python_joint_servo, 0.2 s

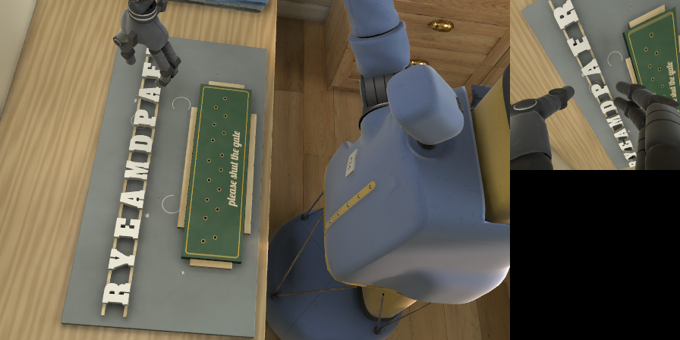R joints 150 30 -132 108 -70 46 5, 678 -202 177, -1 1 -100, -89 46 2, 71, tips 0 -48 177, 15 45 178, -15 45 178. Torso joints 360. Base. Camera 525 627 1268, -10 -47 -88, -99 -5 13
arm.servo_j([2.620, 0.529, -2.296, 1.891, -1.221, 0.801, 0.083])
arm.gripper.move(0.071)
arm.move_thumb(0.000, -0.048, 0.177)
arm.move_index(0.015, 0.045, 0.178)
arm.move_middle(-0.015, 0.045, 0.178)
torso.move(0.360)
base.move(0.000, 0.000, 0.000)

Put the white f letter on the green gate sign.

arm.servo_j([2.624, 0.578, -2.354, 1.914, -1.226, 0.759, -0.112])
arm.gripper.move(0.073)
arm.move_thumb(0.000, -0.049, 0.177)
arm.move_index(0.015, 0.047, 0.178)
arm.move_middle(-0.015, 0.047, 0.178)
torso.move(0.359)
